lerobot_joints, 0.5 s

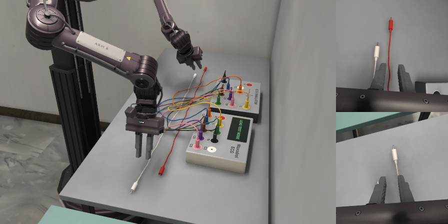R joints 43 46 -72 75 -63 -48 14, 472 -369 86, 11 -38 -92, -99 -7 -9, 22. L joints 6 43 -56 97 18 -87 -39, 383 314 84, 19 58 -80, 94 13 31, 22. Torso joints 912. Base. Camera 888 -1050 751, -37 76 -54, 90 43 0
{"right_j1.pos": 42.8, "right_j2.pos": 46.0, "right_j3.pos": -72.1, "right_j4.pos": 74.6, "right_j5.pos": -63.3, "right_j6.pos": -47.9, "right_j7.pos": 14.5, "right_grip.pos": 20, "left_j1.pos": 6.0, "left_j2.pos": 42.6, "left_j3.pos": -56.1, "left_j4.pos": 96.5, "left_j5.pos": 18.2, "left_j6.pos": -87.1, "left_j7.pos": -38.6, "left_grip.pos": 20, "t1.pos": 912.4, "forward.pos": 0.0, "left.pos": 0.0, "turn_left.pos": 0.0}

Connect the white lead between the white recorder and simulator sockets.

{"right_j1.pos": 43.8, "right_j2.pos": 41.7, "right_j3.pos": -80.3, "right_j4.pos": 67.7, "right_j5.pos": -60.2, "right_j6.pos": -54.7, "right_j7.pos": 9.1, "right_grip.pos": 20, "left_j1.pos": -2.0, "left_j2.pos": 31.1, "left_j3.pos": -33.9, "left_j4.pos": 88.2, "left_j5.pos": 8.6, "left_j6.pos": -92.8, "left_j7.pos": -54.3, "left_grip.pos": 20, "t1.pos": 912.9, "forward.pos": 0.0, "left.pos": 0.0, "turn_left.pos": 0.0}
